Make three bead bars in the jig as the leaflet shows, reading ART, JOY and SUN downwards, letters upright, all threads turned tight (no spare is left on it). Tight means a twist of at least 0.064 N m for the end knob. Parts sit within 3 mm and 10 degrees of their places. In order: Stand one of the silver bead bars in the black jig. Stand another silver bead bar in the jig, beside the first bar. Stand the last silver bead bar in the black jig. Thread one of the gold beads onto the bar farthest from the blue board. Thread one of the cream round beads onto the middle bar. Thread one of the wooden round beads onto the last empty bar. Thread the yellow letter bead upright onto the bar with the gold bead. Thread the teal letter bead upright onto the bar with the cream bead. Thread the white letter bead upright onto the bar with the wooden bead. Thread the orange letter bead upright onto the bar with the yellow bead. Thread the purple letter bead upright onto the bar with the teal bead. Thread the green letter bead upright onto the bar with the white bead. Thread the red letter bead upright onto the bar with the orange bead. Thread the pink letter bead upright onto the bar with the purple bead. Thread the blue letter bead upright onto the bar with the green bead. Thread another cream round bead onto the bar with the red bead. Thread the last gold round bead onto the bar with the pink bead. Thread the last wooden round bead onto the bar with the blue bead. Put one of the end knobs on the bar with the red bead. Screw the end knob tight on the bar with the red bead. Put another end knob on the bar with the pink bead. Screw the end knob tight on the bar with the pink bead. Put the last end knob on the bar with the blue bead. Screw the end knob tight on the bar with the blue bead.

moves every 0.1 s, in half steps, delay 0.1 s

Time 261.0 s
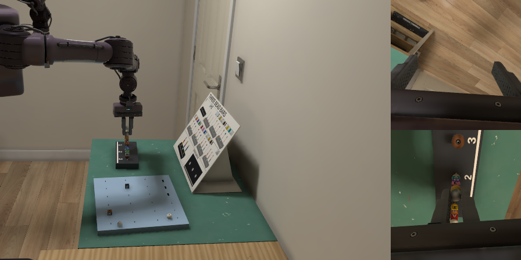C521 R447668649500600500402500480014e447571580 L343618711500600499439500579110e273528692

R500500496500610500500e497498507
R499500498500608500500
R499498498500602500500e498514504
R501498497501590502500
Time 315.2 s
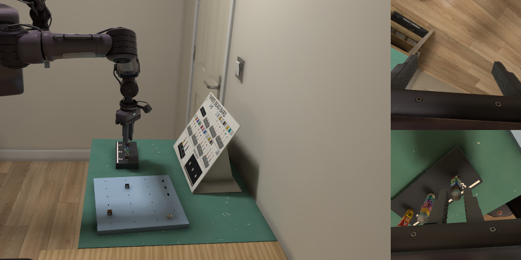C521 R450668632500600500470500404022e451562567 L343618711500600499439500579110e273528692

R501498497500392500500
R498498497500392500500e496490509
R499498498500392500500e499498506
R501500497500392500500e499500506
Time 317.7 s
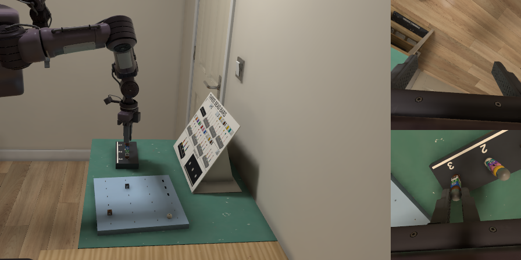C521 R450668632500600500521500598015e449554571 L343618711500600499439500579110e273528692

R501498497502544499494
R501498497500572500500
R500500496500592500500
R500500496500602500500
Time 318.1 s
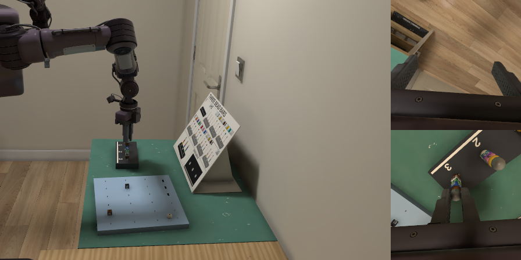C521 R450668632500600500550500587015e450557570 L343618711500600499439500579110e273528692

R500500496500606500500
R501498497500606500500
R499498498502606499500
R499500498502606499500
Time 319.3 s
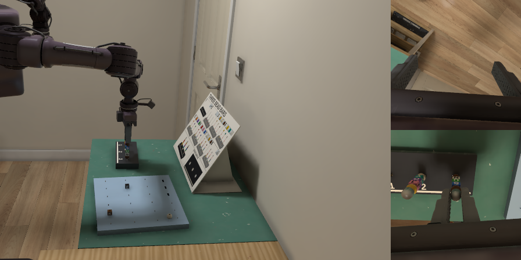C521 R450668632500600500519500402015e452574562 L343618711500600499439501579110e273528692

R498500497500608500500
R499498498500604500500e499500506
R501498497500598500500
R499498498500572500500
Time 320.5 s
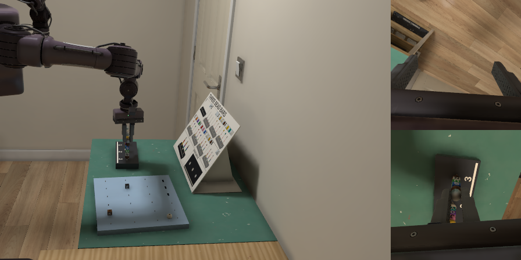C521 R450668632500600500407500464014e452574563 L343618711500600499439500579110e273528692

R499500498500502500540
R499500498500502500540
R498500497502500499540
R500500496502500499540
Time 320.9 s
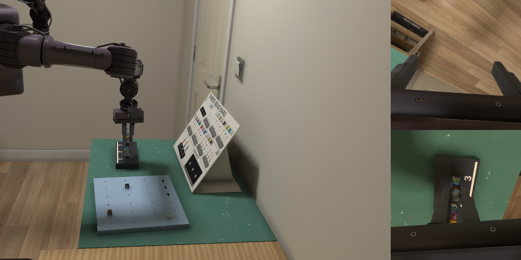C521 R450668632500600500406500465014e452574563 L343618711500600499439500579110e273528692

R500500496500502500540
R501498497500502500534
R499498498500500500500
hold
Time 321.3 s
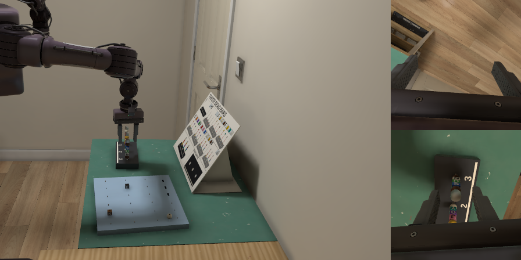C521 R450668632500600500406500466054e452574562 L343618711500600499439500579110e273528692

hold
hold
R499494498
R499474498e501478502
R496454498500502500500e503456505
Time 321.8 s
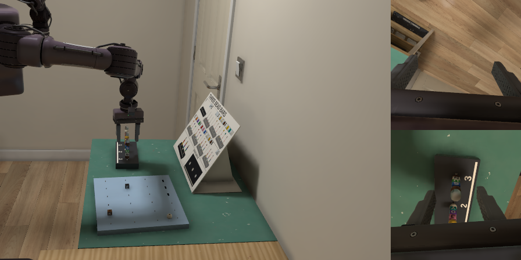C521 R450668632500600500406500466060e452574563 L343618711500600499439500579110e273528692

R482446502500518500500e499446510 Le507502503
R460450508500538500500e496448517
R438458517500558500500e492448529
R421466521500572500500e486450542
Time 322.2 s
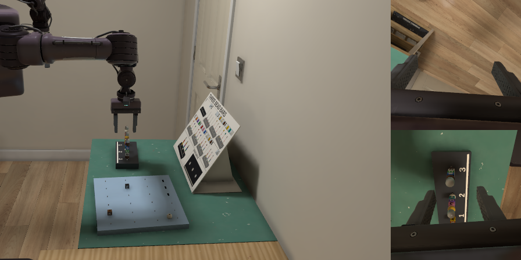C521 R446657633500600500402500480060e452563564 L343618711500600500439500579110e273529692

R427468519500570500500e485460540
R442470513500558500500e485466533
R460478508501542502500e489480524
R476486503501526502500
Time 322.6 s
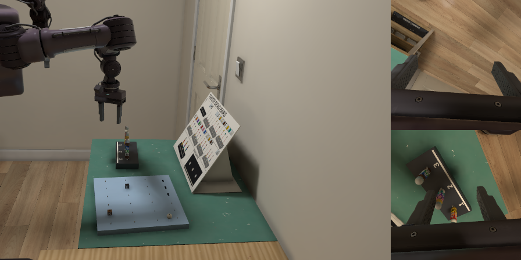C521 R431650637501600500404501529060e449553571 L343618712500600499439501579110e273528692

R489492502501512502500
hold
hold
hold
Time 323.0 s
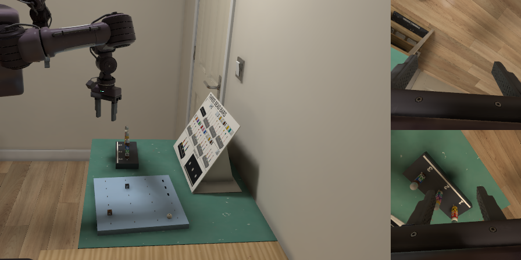C521 R428649638500600500409500541060e448552572 L343618711500600499439500579110e273528692

hold
hold
hold
hold
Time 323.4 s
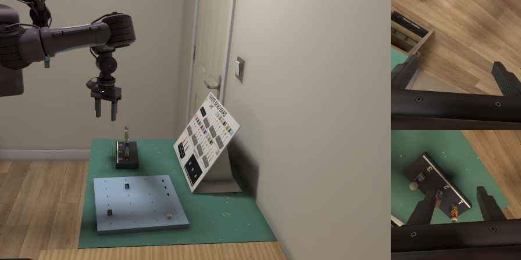C521 R428649638500600500409500541060e448552572 L343618711500600499439500579110e273528692

hold
hold
hold
hold
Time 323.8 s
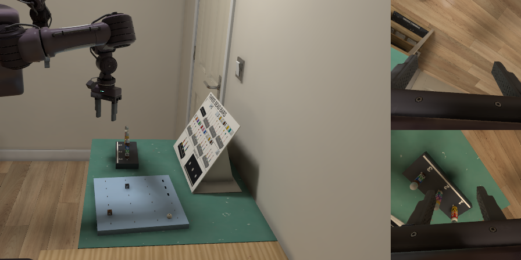C521 R428649638500600500409500540060e448552572 L343618711500600499439500579110e273528692

done
